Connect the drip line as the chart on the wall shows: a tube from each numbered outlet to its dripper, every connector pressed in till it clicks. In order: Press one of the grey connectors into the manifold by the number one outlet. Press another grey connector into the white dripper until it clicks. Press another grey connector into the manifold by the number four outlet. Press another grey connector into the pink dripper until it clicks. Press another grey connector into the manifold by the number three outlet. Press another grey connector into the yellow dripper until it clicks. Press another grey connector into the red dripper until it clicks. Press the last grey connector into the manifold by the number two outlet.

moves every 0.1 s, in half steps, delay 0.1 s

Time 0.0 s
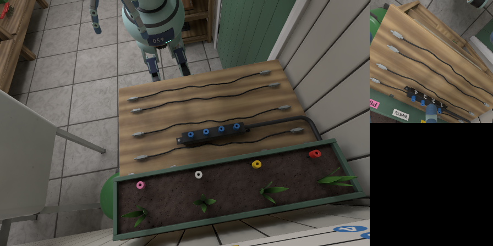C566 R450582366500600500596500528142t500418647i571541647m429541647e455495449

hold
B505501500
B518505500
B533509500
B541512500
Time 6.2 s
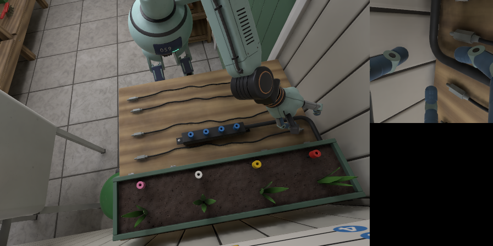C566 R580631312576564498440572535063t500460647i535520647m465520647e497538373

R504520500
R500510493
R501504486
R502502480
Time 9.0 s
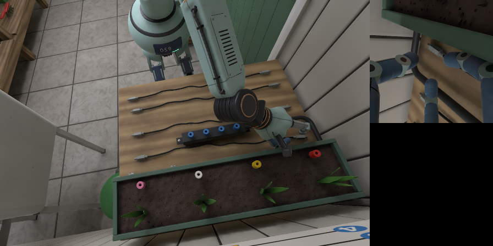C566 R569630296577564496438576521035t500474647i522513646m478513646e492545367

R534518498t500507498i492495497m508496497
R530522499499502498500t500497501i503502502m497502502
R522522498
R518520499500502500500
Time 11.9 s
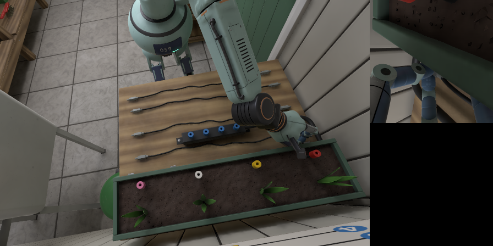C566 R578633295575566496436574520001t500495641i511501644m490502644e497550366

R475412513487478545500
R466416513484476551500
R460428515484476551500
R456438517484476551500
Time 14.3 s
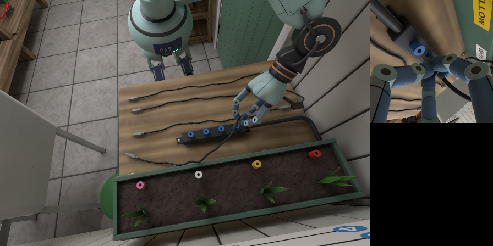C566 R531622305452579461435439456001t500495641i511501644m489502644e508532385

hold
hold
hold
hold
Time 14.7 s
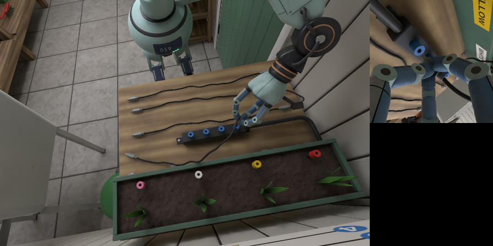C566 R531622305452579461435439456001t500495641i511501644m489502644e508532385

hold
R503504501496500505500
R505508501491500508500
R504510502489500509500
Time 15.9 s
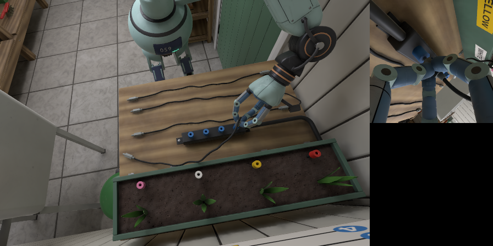C566 R532626305447572456439431461001t500496641i511502644m489502644e511536384

R500520500t500510493i474489480
R500522500
R500520500m526488480
R500500500
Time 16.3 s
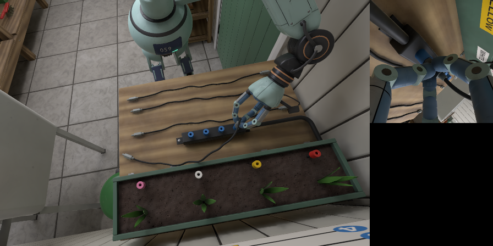C566 R532628305447572455439431461001t500497640i511503644m490503645e512537384

hold
R500500500500500500500
R500500500
hold
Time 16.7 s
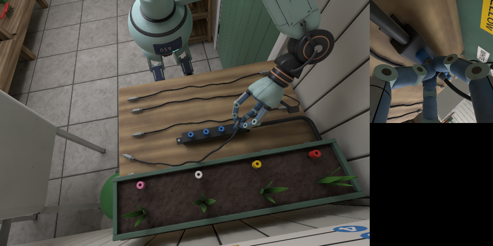C566 R532628305447572456439431460000t500497640i511502644m490503644e512537384

hold
R500498500
R500496500
hold
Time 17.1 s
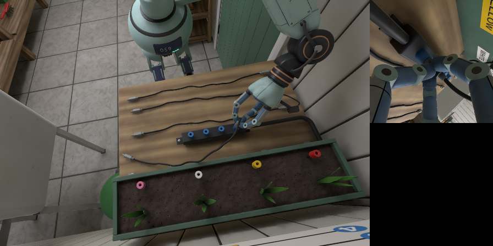C566 R532628305447572456439431460000t500497640i511502644m490503644e512537384

hold
hold
hold
R501496502
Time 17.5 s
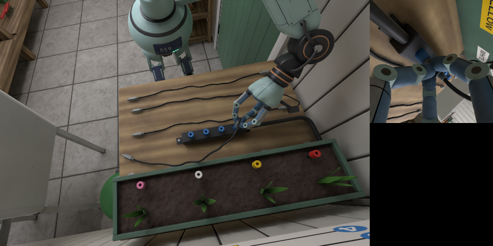C566 R532627305447572456439431460001t500497640i511502644m490502644e511537384

R502494503t500502498i482493488m518493487
R506490506t500489504i498503498m502503498
R510486508t500479506i511510502m489510502
R513476513t500480506i513511503m487512503
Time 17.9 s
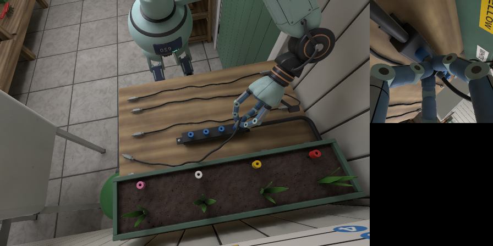C566 R532626305447572456439431461005t500492642i512502644m489503644e511536384

R513464518502500499500i513512503m486511503
R503448521i506505501m494505501
R487432524504496502500i501502500m498501500
R457424521520480507500m501499500
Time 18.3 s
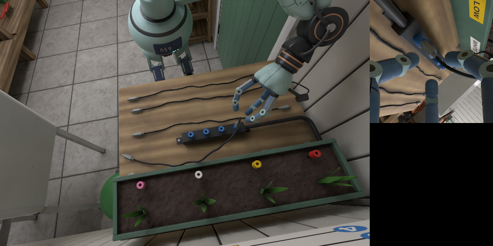C566 R533617310447573456439431460037t500474647i524514647m477514647e510532388

R429424514540462513500
R416440503549454515500
R415456495550452517500
R417468486550452517500
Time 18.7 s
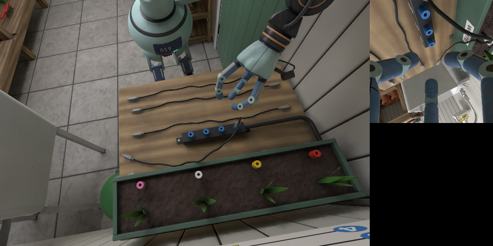C566 R518602312452579463462443427036t500474647i523513646m477513647e497518394

R420478483550452517500
R420486480550452517500
R423492476551452519500
R424498473551452519500
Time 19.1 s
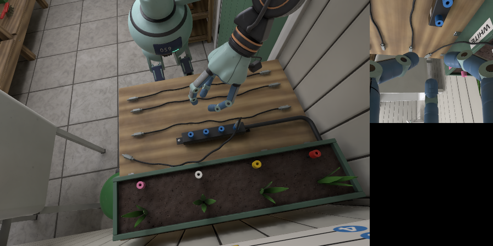C566 R500598308452584476500473404036t500474647i523513646m478513647e488514393

R430504472550452517500
R429510470550452517500
R430516469548452518500
R430520465550450517500
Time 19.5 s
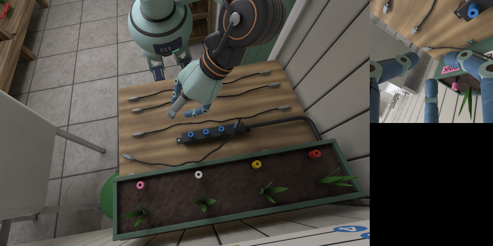C566 R484599302447584490536512408036t500474647i523513646m478513647e485519385

R434526463550452517500
R434534463548452518500
R433542461548450518500
R433556461548450518500
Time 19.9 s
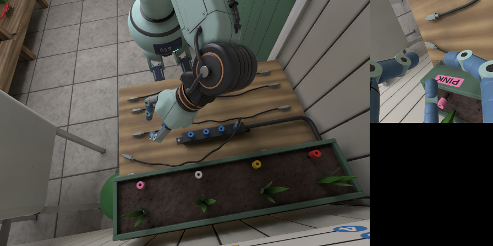C566 R469606294438578500562549438036t500474647i523513646m478513647e483529375

R437566461544454516500
R446568467535466512500
R457564479521478508500
R472552489
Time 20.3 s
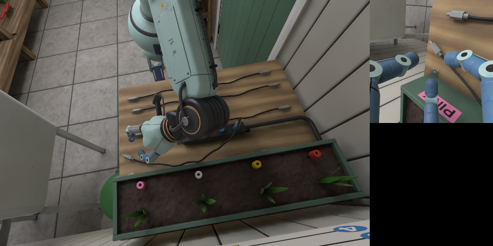C566 R456619287430571503568569475036t500474647i523513646m478513647e481543365

R484538496501496502500
R492520498
hold
hold
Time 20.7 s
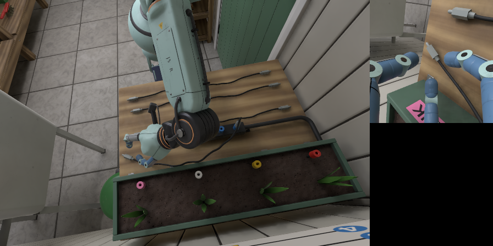C566 R453626285429570502568570479036t500474647i523513646m478513647e480547362

hold
R488510495499498503500t500502499i498499499m503498499
R476522491501496506500t500506498i493496497m508495497
R468532489501494509500t500502499i497499499m503498499
R466532490501492509500t500506498i493496497m507496497
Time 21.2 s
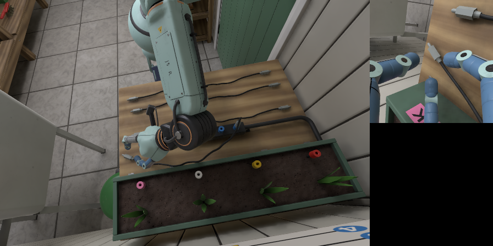C566 R450628285427568502567572480031t500476646i521512646m480511646e480549361

R465534493501494509500t500498501i502501502m497502502
R469530495500496507500
R476524498
R483516499500498500500
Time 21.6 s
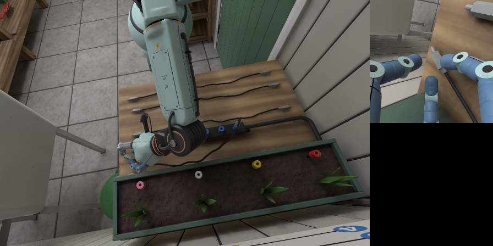C566 R443635283423564499563576483028t500477646i519511646m482511646e478554358

R490510499
R495506499
hold
hold
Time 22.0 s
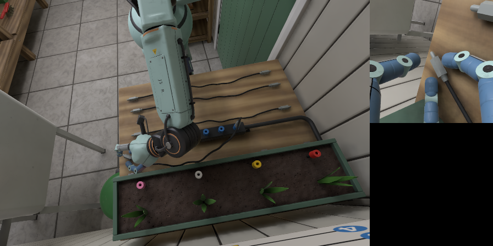C566 R440638282423564498563576484031t500476646i521511647m480512647e477555358

Ri500501500
hold
R500502500t500505500i495498500m506497500
R500506500t500511500i490495500m511494500
R500508500t500511500i490495500
R500508500t500503499i495498498m505497497
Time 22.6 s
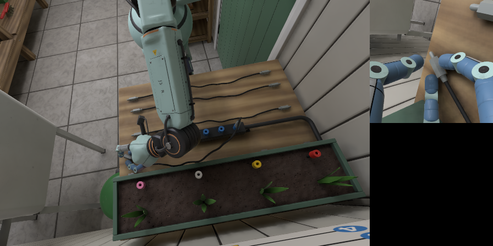C566 R440639282423564498563576484018t500483646i515508647m486508647e477555358

R499504498t500509495i487493492m514492491
R499504498t500515491i478489485m523488484
R499502498t500519489i473487481m527486480
R499502498t500514491i473489481m526489481
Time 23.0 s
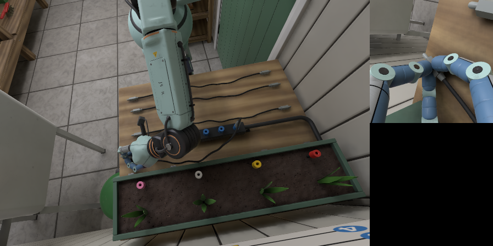C566 R440640282423564498563576484003t500494642i511502644m490501644e477556357

R500502500i473489480m526489480
hold
R500502500
hold
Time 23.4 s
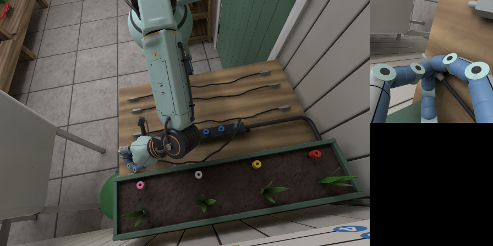C566 R440640282423564498563576484002t500494641i511501644m490501644e477556357

hold
R500482500
R502460499499500498500
R506434499497502490500
